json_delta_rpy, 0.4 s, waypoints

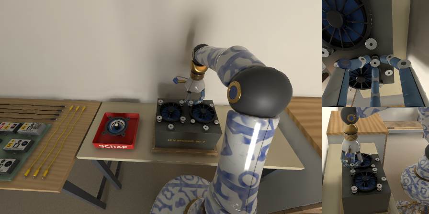R 537 26 215, 0 0 -100, 77 -64 0, 29, tips 0 -22 146, 19 11 147, -20 11 147. Base. Camera 20 155 710, 69 4 -73, 5 -100 0

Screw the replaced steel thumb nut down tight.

{"arm": {"position": {"x": -0.5, "y": 0.0, "z": -0.4}, "rotation": {"roll": -0.1, "pitch": 0.0, "yaw": 56.0}, "grip": 0.21, "index": {"index_x": 0.9, "index_y": 1.0, "index_z": 0.0}, "middle": {"middle_x": -0.1, "middle_y": 0.3, "middle_z": 0.0}}, "base": {"forward": -0.1, "left": 0.0, "turn_left": 0.0}}
